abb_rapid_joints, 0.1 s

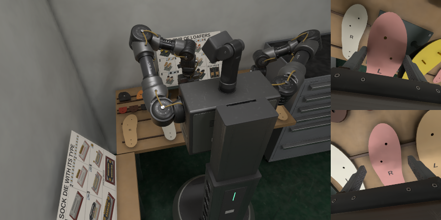R joints 106 52 -127 131 -65 -8 -14, 383 -341 55, 0 0 -100, -3 -100 0, 97. L joints 117 9 -105 123 -67 17 30, 397 64 192, 0 0 -100, 10 -99 0, 83. Torso joints 661. Base. Camera -607 327 1057, 71 -8 -70, -18 -98 -7
T_ROB_R: MoveAbsJ [106.4,51.9,-126.8,131.3,-65.4,-7.7,-13.9], vmax, fine, tool0;
T_ROB_R: g_MoveTo 97.0;
T_ROB_L: MoveAbsJ [117.4,9.3,-104.8,123.2,-66.7,16.9,29.8], vmax, fine, tool0;
T_ROB_L: g_MoveTo 83.5;
Set_torso [660.9];
Set_base [0.0,0.0,0.0];

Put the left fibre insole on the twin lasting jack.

T_ROB_R: MoveAbsJ [105.9,51.8,-126.8,131.1,-65.1,-8.1,-14.0], vmax, fine, tool0;
T_ROB_L: MoveAbsJ [117.2,9.2,-105.0,123.2,-66.6,16.7,29.7], vmax, fine, tool0;
T_ROB_L: g_MoveTo 74.1;
